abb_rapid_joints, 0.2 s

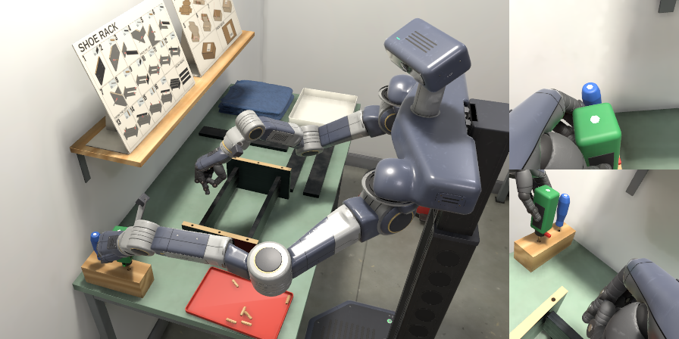R joints -1 62 -45 78 31 -81 41, 579 90 227, -1 24 -97, 97 25 5, 0, tips 21 44 81, 17 47 124, 6 43 75, -10 40 66, -22 39 60. L joints 40 79 -80 38 100 -44 12, 741 318 173, 14 -51 -85, -97 -25 -1, 37, tips 13 -22 124, 20 -73 126, 3 -75 125, -13 -70 121, -28 -69 109. Torso joints 590. Base. Camera 153 1005 1093, 23 -75 -62, -96 -30 0
T_ROB_R: MoveAbsJ [-1.4,61.7,-44.9,77.8,30.5,-81.2,41.3], vmax, fine, tool0;
T_ROB_R: g_MoveTo 0.0;
T_ROB_R: Set_thumb [20.7,43.7,80.5];
T_ROB_R: Set_index [17.4,46.6,124.1];
T_ROB_R: Set_middle [6.2,43.4,74.6];
T_ROB_R: Set_ring [-10.1,40.2,66.2];
T_ROB_R: Set_little [-22.2,39.0,59.7];
T_ROB_L: MoveAbsJ [39.7,79.4,-80.3,38.0,99.7,-44.3,12.0], vmax, fine, tool0;
T_ROB_L: g_MoveTo 36.5;
T_ROB_L: Set_thumb [13.5,-22.2,124.0];
T_ROB_L: Set_index [20.3,-72.7,125.5];
T_ROB_L: Set_middle [2.5,-74.7,125.4];
T_ROB_L: Set_ring [-13.4,-69.5,121.3];
T_ROB_L: Set_little [-27.6,-69.1,109.0];
Set_torso [589.5];
Set_base [0.0,0.0,0.0];

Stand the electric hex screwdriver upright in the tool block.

T_ROB_R: MoveAbsJ [-1.4,61.7,-45.0,77.9,30.5,-81.3,41.3], vmax, fine, tool0;
T_ROB_R: Set_thumb [21.2,44.4,81.2];
T_ROB_R: Set_index [17.1,47.5,124.7];
T_ROB_R: Set_middle [6.2,43.8,74.9];
T_ROB_R: Set_ring [-10.2,40.2,66.1];
T_ROB_R: Set_little [-22.2,39.0,59.6];
T_ROB_L: MoveAbsJ [39.7,79.4,-80.4,38.0,99.6,-44.4,12.0], vmax, fine, tool0;
T_ROB_L: g_MoveTo 39.0;
T_ROB_L: Set_thumb [13.5,-20.5,124.0];
T_ROB_L: Set_index [19.7,-75.3,125.5];
T_ROB_L: Set_middle [2.5,-77.2,125.5];
T_ROB_L: Set_ring [-13.5,-72.5,121.3];
T_ROB_L: Set_little [-27.6,-71.6,109.0];
Set_base [0.1,0.1,0.0];
